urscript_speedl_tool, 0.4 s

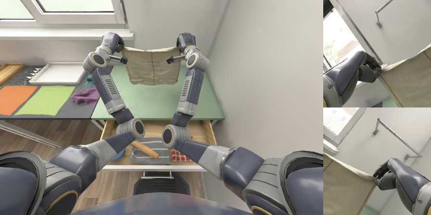R 95 287 611, -10 63 77, -8 -77 63, 0, tips 15 45 122, 21 57 126, 4 56 125, -12 49 121, -28 53 109. L -218 286 610, 9 63 77, -7 78 -62, 0, tips 16 -45 122, 22 -57 126, 4 -55 124, -12 -56 121, -27 -53 110. Base. Head 0 54. Camera 1426, 0 81 58, 100 0 0

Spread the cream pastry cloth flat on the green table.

speedl(in_tool([-0.005, 0.040, 0.011, -0.03, -0.01, -0.01]), a=5) # right
rq_move(255) # right
set_thumb([0.000, 0.000, 0.000]) # right
set_index([0.000, 0.000, 0.000]) # right
set_middle([0.000, 0.000, 0.000]) # right
set_ring([0.000, 0.000, 0.000]) # right
set_little([0.000, 0.000, 0.000]) # right
speedl(in_tool([-0.004, -0.040, 0.009, 0.03, -0.01, -0.01]), a=5) # left
rq_move(255) # left
set_thumb([0.000, 0.000, 0.000]) # left
set_index([0.000, 0.000, 0.000]) # left
set_middle([0.000, 0.000, 0.000]) # left
set_ring([0.000, 0.000, 0.000]) # left
set_little([0.000, 0.000, 0.000]) # left
set_base([0.000, 0.000, 0.000])
set_head([0.00, 0.00])
